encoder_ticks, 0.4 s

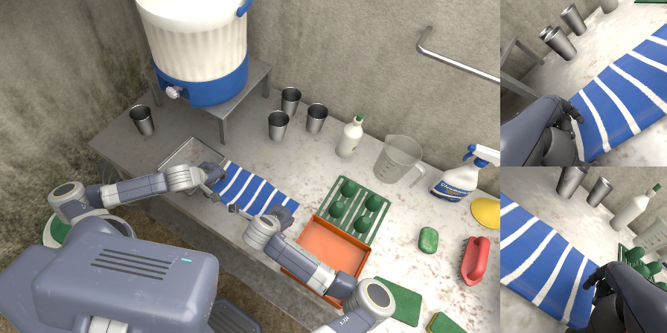R joints 15 64 -92 104 27 -93 87, 443 13 28, 0 0 -100, 100 -3 0, 41, tips 15 8 124, 15 85 125, 6 43 74, -10 40 66, -21 39 59. L joints 77 62 -99 118 36 -68 44, 447 246 29, 0 0 -100, -100 3 0, 41, tips 15 -8 124, 15 -85 125, 6 -43 74, -10 -41 65, -22 -39 59. Torso joints 565. Base. Camera 81 -129 1009, 44 28 -85, 56 -83 1
2218,2779,1003,3227,2360,989,3040,41,15,8,124,15,85,125,6,43,74,-10,40,66,-21,39,59,2924,2753,925,3390,2462,1276,2544,41,15,-8,124,15,-85,125,6,-43,74,-10,-41,65,-22,-39,59,565,0,0,2048

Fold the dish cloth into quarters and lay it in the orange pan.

2207,2794,1031,3239,2381,964,3030,41,15,9,124,15,86,125,6,43,74,-10,40,66,-21,39,59,2917,2772,956,3405,2496,1254,2538,41,15,-8,124,15,-85,125,6,-43,73,-10,-41,67,-21,-39,59,565,0,0,2048
